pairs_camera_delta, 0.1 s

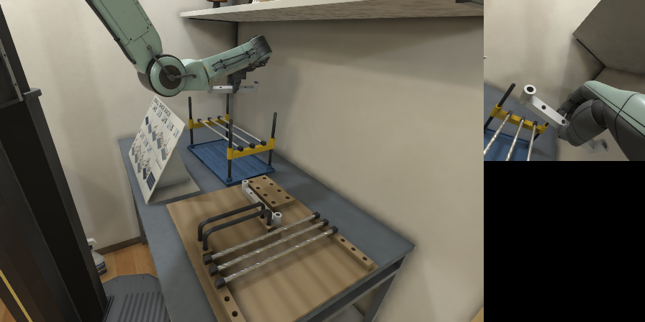R -35 -316 1033, -17 62 77, -28 -78 56, 14, tips 20 40 149, 31 74 150, 8 73 150, -13 51 68. Base. Camera 524, 5 -88 -46

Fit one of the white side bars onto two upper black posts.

position x=-38 y=-11 z=+36 rotation rx=-4.2 ry=-1.7 rz=-3.7 grip=-14 thumb thumb_x=+2 thumb_y=+20 thumb_z=-7 index index_x=-1 index_y=-8 index_z=-3 middle middle_x=-1 middle_y=-11 middle_z=-5 ring ring_x=+0 ring_y=+0 ring_z=+0 | base forward=+0 left=+0 turn_left=+0.0
